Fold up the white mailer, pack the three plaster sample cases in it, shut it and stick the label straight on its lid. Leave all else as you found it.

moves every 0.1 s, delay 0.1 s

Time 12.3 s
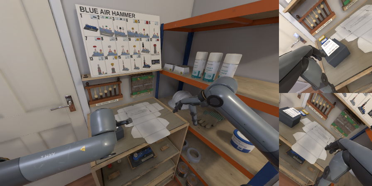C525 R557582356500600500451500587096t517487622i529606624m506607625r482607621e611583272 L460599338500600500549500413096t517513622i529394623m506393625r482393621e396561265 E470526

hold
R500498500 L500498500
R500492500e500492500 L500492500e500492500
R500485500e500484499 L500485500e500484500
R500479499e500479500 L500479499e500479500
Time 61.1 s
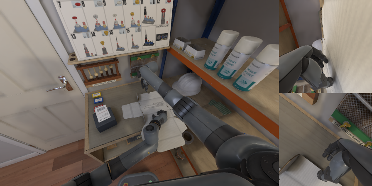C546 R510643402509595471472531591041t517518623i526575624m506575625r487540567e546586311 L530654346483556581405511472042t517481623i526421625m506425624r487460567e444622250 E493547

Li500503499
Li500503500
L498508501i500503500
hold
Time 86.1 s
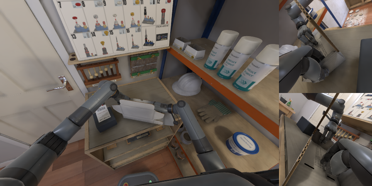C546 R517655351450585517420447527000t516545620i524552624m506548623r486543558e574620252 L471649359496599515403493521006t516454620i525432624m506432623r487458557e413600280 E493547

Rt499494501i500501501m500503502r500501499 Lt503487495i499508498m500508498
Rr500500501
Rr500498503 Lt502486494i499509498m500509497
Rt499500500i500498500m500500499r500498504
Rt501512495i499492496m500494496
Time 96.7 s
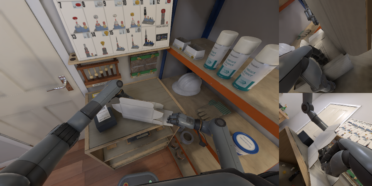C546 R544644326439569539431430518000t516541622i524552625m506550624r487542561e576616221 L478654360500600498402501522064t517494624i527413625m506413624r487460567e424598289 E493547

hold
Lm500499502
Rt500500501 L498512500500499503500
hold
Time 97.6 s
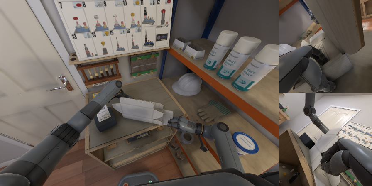C546 R544644323438568539431429515000t516541622i524552625m506550624r487542561e575615219 L479655360503600498402503521064t517494624i527414625m506414624r487460567e424598289 E493547

Li500498500
hold
Lm500496503
hold
R493504500501500500500i500497500
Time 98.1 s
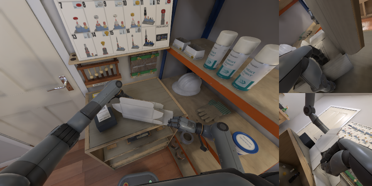C546 R544644323438568539431429515000t516541622i524552625m506550624r487542561e575615219 L479655360503600499402503521064t517494624i527412625m506414624r487460567e424598289 E493547

R482509496503499502500 Li500501500m500495503
R472513497503499503500i500497499
R467515505501499504500e494503504 Lm500494503
R475513516494499505500e507503515
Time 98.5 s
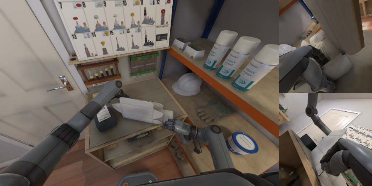C546 R535648322436565541434426512000t516540623i524550625m506550624r487542561e571616218 L479655361503600499402503521064t517494624i527413625m506414624r487460567e424598289 E493547

R492506526485500506500e513505527 Lm500494503
R502499530479500506500
R503496531477500505500
R496495531481500501500 Lm500494503
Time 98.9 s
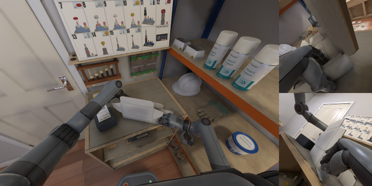C546 R531650331430566525440425529000t516539623i524549624m506549624r487542561e575618228 L478655361503600499402503521064t517494624i527413625m506414624r487460567e424598289 E493547

R486496531488499495500i500501500 Lm500493503
R477498527492498492500t500502499
R471501519493497493500
R471502510493496495500 Lm500493503
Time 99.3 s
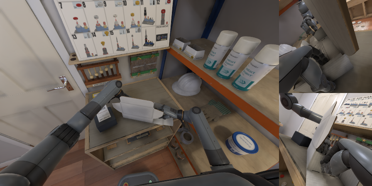C546 R524648342434574511434436540000t515539623i524548624m506549624r487542561e580618242 L478655360503600499402503521064t517494624i527413625m506414624r487460567e424598288 E493547

R475503503493496499500 Lm500492503
R480503497494496501500i500502500
R484502493495496501500i500502500
R489501493497497501500i500502500
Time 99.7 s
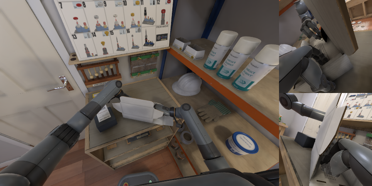C546 R514649341435576499431441542000t515538623i524548624m506549624r487542561e579619248 L478655360503600499402503521064t517494624i527413625m506413624r487460567e424598288 E493547

Rt500502499
R501495504501500500500
R504484510504501499500i500503500 Lm500492503
R511474516509504497500
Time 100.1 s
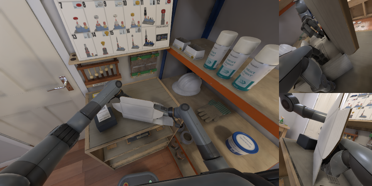C546 R513647340435576499430441541000t515538622i524548624m506549624r487542561e578619248 L478655360503600499402503521064t517494624i527413625m506413624r487460567e424598288 E493547

R522470520513506495500
R532475527513506495500 Lm500492503
R539485538511503496500
R540498545508501497500
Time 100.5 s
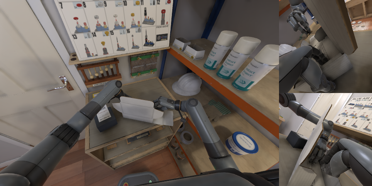C546 R524635350441579517429439535000t515538622i524549624m506549624r487542561e582617249 L478654361503600499402503521064t517494624i527413625m506413625r487460567e424598289 E493547

R537510547506500499500
R528521540504500501500
R516531528502501502500
R506531509501501502500
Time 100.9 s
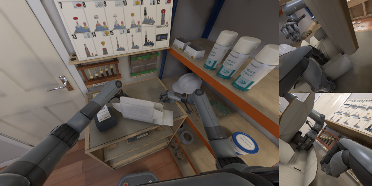C546 R538641367441577524428437530000t515538622i524549624m506549624r487542561e584614263 L478654360503600499402503521064t517494624i527413625m506413625r487460567e424598288 E493547

R499521487501501502500
R491512474501500502500i500502500
R482506472501500501500i500502500
R474503478503500499500
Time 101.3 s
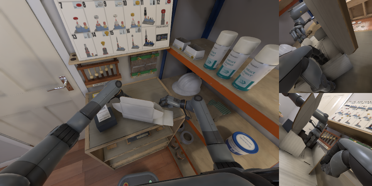C546 R535648361439575526431434529000t515538622i524549624m506549624r487542561e581617260 L478654361503600499402503521064t517494624i527413625m506413625r487460567e424598289 E493547

R466503488507500495500 Lm500491502
R467503500509500492500
R473502510508500491500
R481502517507501493500
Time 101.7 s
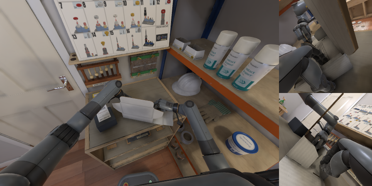C546 R523648357446577534425437522000t515538622i524548624m506548623r487542561e577619251 L478654361503600499402503521065t517494624i527413625m506413625r487460567e424598289 E493547

R487502519505501496500
R492502516503500498500
hold
R500496502499500501500m500502501
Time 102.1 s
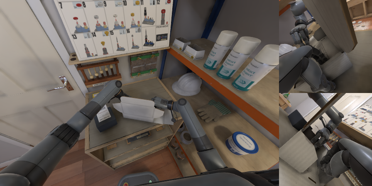C546 R517648362450577540422440518000t515538622i524548624m506548623r487542561e574620255 L478655361503600499402503521065t517494624i527413625m506411624r487460567e424598288 E493547

R500486494496500502500
R504478487493500503500 Lm500495503
R512473483490500503500 Lm500496503
R524477480490503503500 Lm500497503
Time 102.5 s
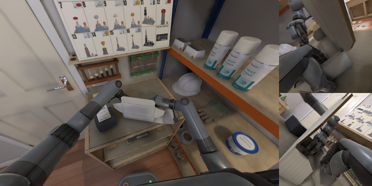C546 R519641358448578534424439523000t515538622i524548624m506549624r487542561e576619253 L479655361503600499402503521066t517494624i527413625m506410625r487460567e424598288 E493547

R538487477492508503500 Lm500498502
R546495476494511502500
R547499477495511501500 Lm500498502
R542502481496510500500 Lm500498502
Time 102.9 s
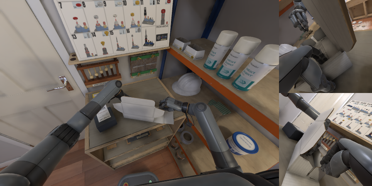C546 R535635347450580532430440539000t515538622i524548624m506549624r487542561e582617240 L478654361503600499402503521066t517494624i527413625m506411625r487460567e424598288 E493547

R534502486497509500500 Lm500499503
R522502492498506500500
R509502498
Lm500499502
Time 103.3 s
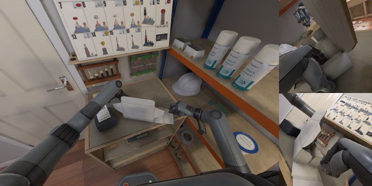C546 R548635341453581535435442548000t515538622i524548624m506549624r487542561e584614228 L479654361503600499402503521065t517494624i527413625m506411625r487460567e424598288 E493547

Lm500499502
R499501502
R501503504t501500500i500505501m500502500 Lm500500502
R505507508499500499500t500492501i501514502m500511502r500499503
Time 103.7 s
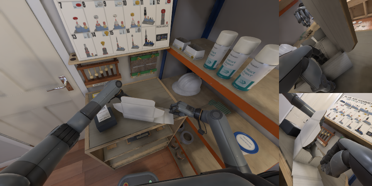C546 R548635341453581535435442548000t515538622i524548624m506549624r487542561e584614227 L479654361503600499402503521065t517494624i527413625m506411625r487460567e424598288 E493547

R509511513498499497500t500482501i502523502m500518502r500499505
R512513516497498496500t500481501i502523500m500519500r500499505 Lm500501502
R513514517497498496500i501515500m500516499
R513515517497499497500t501494500i501508499
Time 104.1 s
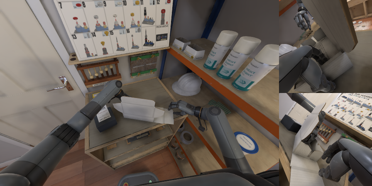C546 R553640346456584531431446549032t515521624i526571626m506568625r487540566e586614233 L479654361503600499402503521065t517494624i527413625m506412625r487460567e424598288 E493547

R511514514498499497500
R507512510i500501499 Lm500501502
R504511506499500498500t501500500
R502511504
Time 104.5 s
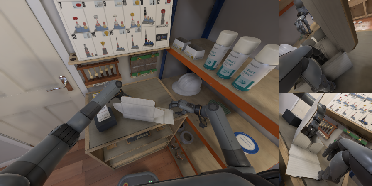C546 R557646350458586529429449549041t516518623i526575625m506575624r487540567e588614240 L479654361503600499402503521065t517494624i527413625m506412625r487460567e424598288 E493547

R500511503
R499510502 Lm500502502
R499510502
R499511502
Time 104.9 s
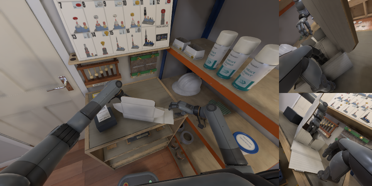C546 R557650351459587528429450549041t517518623i526575625m506575624r487540567e588614241 L479654361503600499402503521065t517494624i527413625m506412625r487460567e424598288 E493547

R500508502
R500504502
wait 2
Lm500502502
R499501502
R493501502
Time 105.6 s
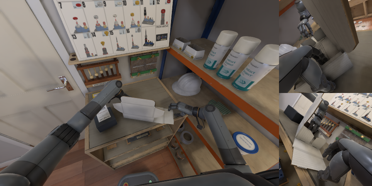C546 R557652351459587528428450549040t517518623i526575625m506575624r487540567e587615241 L479654361503600499402503521065t517494624i527413625m506412625r487460567e424598288 E493547

R487501502 Lm500503502
R488501502
R491502502
Rt501503500
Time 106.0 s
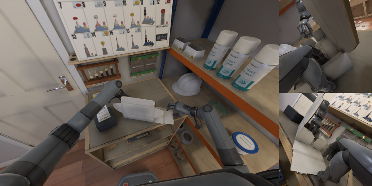C546 R554652351460587528428451549042t516516623i526575625m506575624r487540567e586615241 L479655361503600499402503521065t517494624i527413625m506413624r487460567e424598288 E493547

R495503502
R496503502t503505500
Rt504506500 Lm500501502
Rt504507500
R498500500t505508500
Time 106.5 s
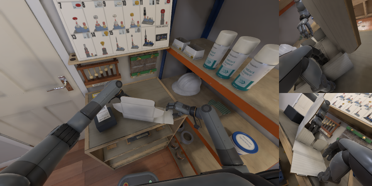C546 R553652351460587528428451549044t514515623i526575625m506575624r487540567e586615241 L479654361503600499402503521064t517494624i527413625m506414624r487460567e424598288 E493547

R499497499 Lm500500502
R498493500t506508500
R496490500t505508500
R494487500t504509500
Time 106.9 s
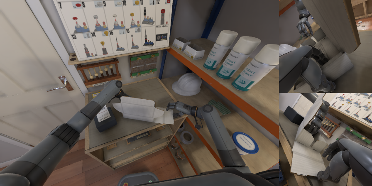C546 R553649350460587528428451549039t518519624i526575625m506575624r487540567e586615240 L479655361503600499402503521064t517494624i527413625m506413624r487460567e424598288 E493547

R494486501t499499500
R492486501t497496500
R491486501t497495500
R490487501
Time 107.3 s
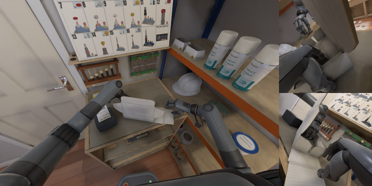C546 R550643349459587528429450549038t518521624i526575625m506575624r487540567e587614239 L479655361503600499402503521065t517494624i527413625m506412624r487460567e424598288 E493547

R488489502e496502501
R486492503 Lm500502502
R485495504
R486497504
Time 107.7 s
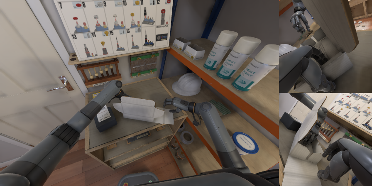C546 R545638350459587528429450549040t517519624i526575625m506575624r487540567e586615239 L479655361503600499402503521065t517494624i527413625m506412624r487460567e424598288 E493547

R489497504
R503496501499500499500
R520496498498501498500 Lm500502503
R536504494497502497500 Lm500503503
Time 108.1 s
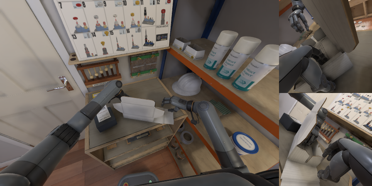C546 R544636350460587528428452550040t517519624i526575625m506575624r487540567e586615240 L479655361503600499402503521065t517494624i527413625m506412624r487460567e424598288 E493547

R545514492497503496500
R547521493494502492500
R542525495491499488500
R529527498489495484500
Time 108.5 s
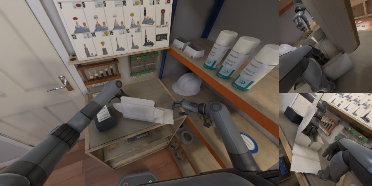C546 R563643346470593522426462555040t517519624i526575625m506575624r487540567e592611236 L479654361503600499402503521064t517494624i527413625m506413625r487460567e424598289 E493547

R516527500488491482500
R506523502490490484500 Lm500501502
R500518503492491487500
R498510502495495492500
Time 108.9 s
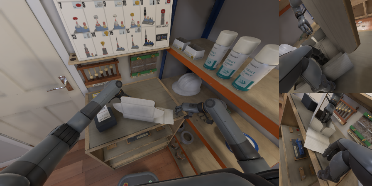C546 R571654344491599505413490548040t517519624i526575625m506575624r487540567e599606244 L479654361503600499402503521064t517494624i527413625m506413625r487460567e424598288 E493547

R499504502 Lm500501502
hold
hold
hold
hold
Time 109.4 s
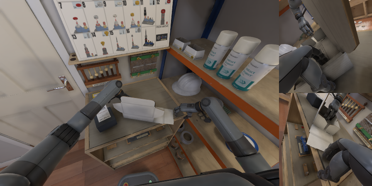C546 R571655344495600502412495546040t517519624i526575625m506575624r487540567e600605247 L479655361503600499402503521064t517494624i527413625m506413625r487460567e424598288 E493547

R499500501
hold
Lm500501501
R499501502
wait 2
R492498495503500506500
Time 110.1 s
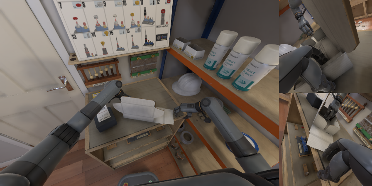C546 R570655344495600502412495546040t517519624i526575625m506575624r487540567e600605247 L479655361503600499402503521065t517494624i527413625m506412624r487460567e424598288 E493547

R484494488506500512500
R479492482509501516500 Lm500501503
R477492480510501519500
R476499484509501519500 Lm500502503
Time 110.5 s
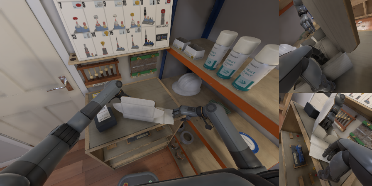C546 R563652338476596513415473545040t517519624i526575625m506575624r487540567e597608238 L479655361503600499402503521065t517494624i527413625m506413624r487460567e424598288 E493547

R477505490508501516500
R480507496505500511500
R484506500503500506500
R487504502 Lm500501502
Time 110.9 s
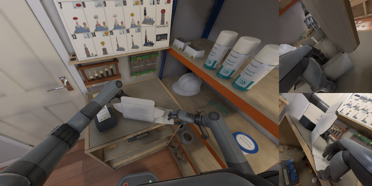C546 R552653334457587523423451542040t517519624i526575625m506575624r487540567e588612229 L479655361503600499402503521064t517494624i527413625m506413625r487460567e424598288 E493547

R489502503
R491502503
R494503502499499501500
Rt503506500
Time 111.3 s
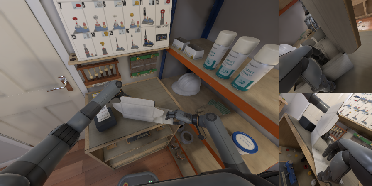C546 R549652334457587524423451542045t514514624i526575625m506575624r487540567e586613229 L479655361503600499402503521064t517494624i527413625m506414624r487460567e424598289 E493547

hold
R497503502t504507500
R502504502500500501500t504508499 Lm500500502
R506504502500501501500t505509499 Lm500499502
R505505501
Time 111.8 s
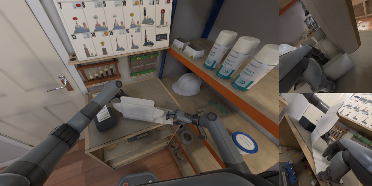C546 R550653334457587524423451541042t516516624i526575625m506575624r487540567e587613229 L479655361503600499402503521064t517494624i527413625m506413624r487460567e424598288 E493547

R502506501
R496505502499499500500
R491504503t501500501 Lm500501503
R491503503t501500501
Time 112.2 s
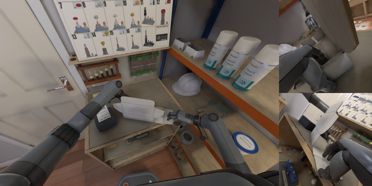C546 R552654334457587524424451542036t518522623i526575625m506575624r487540567e587613229 L479655361503600499402503521065t517494624i527413625m506412624r487460567e424598289 E493547

R493503503t501500501
R494500503500501501500
R494496503500502501500 Lm500499502
R494492503500503501500
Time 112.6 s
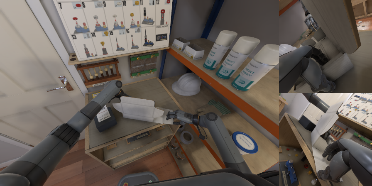C546 R551653334457587524424451542041t517518624i526575625m506575624r487540567e587613229 L479654361503600499402503521064t517494624i527413625m506414625r487460567e424598289 E493547

R494487503500504501500 Lm500499502
R493486503500504501500
R491486504500504501500t502508499
R488487505499504501500t502509499e494503496 Lm500499502
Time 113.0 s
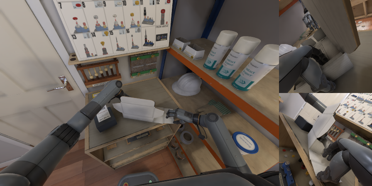C546 R549648335458587526426451546045t516514624i526575625m506575624r487540567e586612226 L479655361503600499402503521064t517494624i527413625m506413625r487460567e424598288 E493547

R486488505499504501500t502511499
R484489505500504501500t503513499
R483490505500503501500t503513499 Lm500497503
R482493506500502501500t504515499
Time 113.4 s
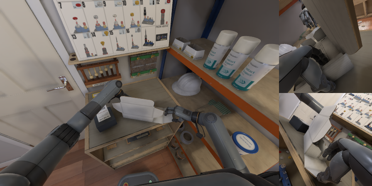C546 R546641336460587529429451551046t515513624i526575625m506575624r487540567e584613225 L478654361503600499402503521064t517494624i527413625m506414624r487460567e424598289 E493547

R481496507500502501500t504514498 Lm500496503
R480499506t504513498
R482502506500501501500t502507499 Lt500499500
R488502506t501501500 Lm500496502
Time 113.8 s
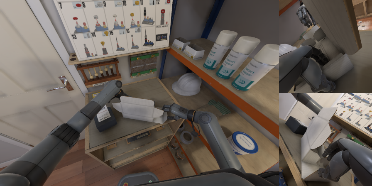C546 R539638337461587530430451553032t519526622i526575625m506575624r487540567e583614225 L479654361503600499402503521064t517494624i527413625m506414625r487460567e424598289 E493547

R492501504t500498501 Lm500496502
R496501503t499496501
Rt498495501
Rt498494501
